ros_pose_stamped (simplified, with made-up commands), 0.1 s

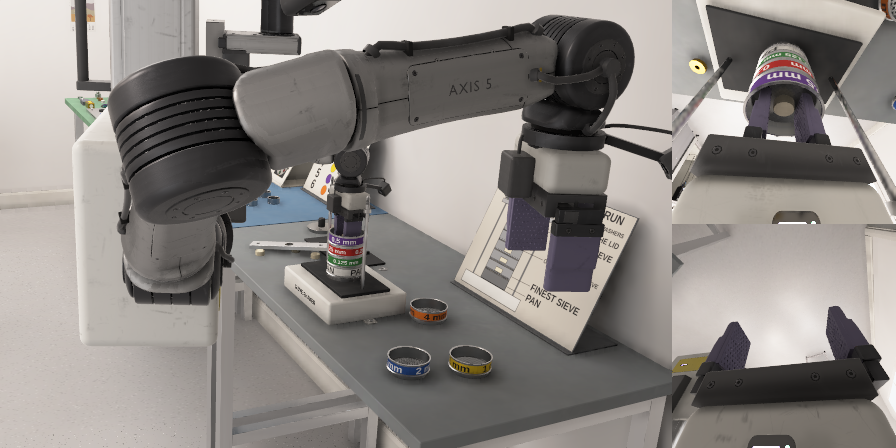R 386 -470 483, 0 0 -100, 0 -100 0, 94. L 357 572 157, 0 0 -100, 35 -94 0, 31. Base. Camera 107 -1139 721, 12 95 -30, 99 -11 5
right_pose: {position: {x: 0.3859, y: -0.4703, z: 0.4830}, orientation: {x: -1.000, y: 0.000, z: 0.000, w: 0.000}}
right_gripper: {position: 0.0940}
left_pose: {position: {x: 0.3566, y: 0.5717, z: 0.1566}, orientation: {x: 0.984, y: 0.178, z: 0.000, w: 0.001}}
left_gripper: {position: 0.0306}
base: {forward: 0.0000, left: 0.0000, turn_left: 0.000}

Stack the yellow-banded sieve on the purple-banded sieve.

right_pose: {position: {x: 0.3859, y: -0.4702, z: 0.4831}, orientation: {x: -1.000, y: 0.000, z: 0.000, w: 0.000}}
left_pose: {position: {x: 0.3566, y: 0.5716, z: 0.1686}, orientation: {x: 0.984, y: 0.178, z: 0.000, w: 0.001}}
left_gripper: {position: 0.0376}
base: {forward: 0.0000, left: 0.0001, turn_left: 0.000}
